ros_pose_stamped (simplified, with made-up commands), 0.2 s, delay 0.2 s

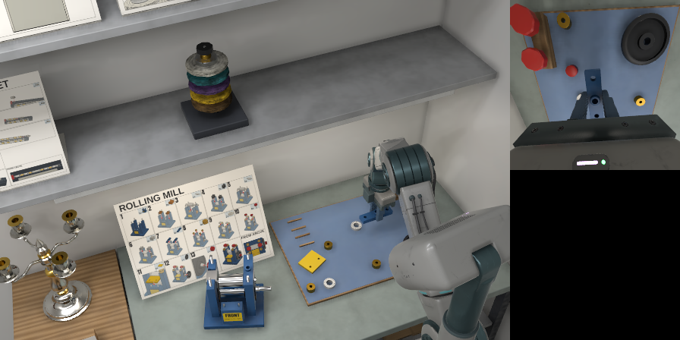R 599 -115 95, 0 -1 -100, -100 -3 0, 26. Base. Camera -442 552 1417, 71 -20 -68, -33 -94 -6
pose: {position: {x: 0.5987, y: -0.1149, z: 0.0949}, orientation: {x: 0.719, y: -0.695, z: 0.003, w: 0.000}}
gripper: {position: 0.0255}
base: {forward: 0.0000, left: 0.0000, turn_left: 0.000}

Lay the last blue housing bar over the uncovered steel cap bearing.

pose: {position: {x: 0.5838, y: -0.0002, z: 0.1440}, orientation: {x: 0.799, y: -0.601, z: 0.002, w: 0.002}}
gripper: {position: 0.0000}
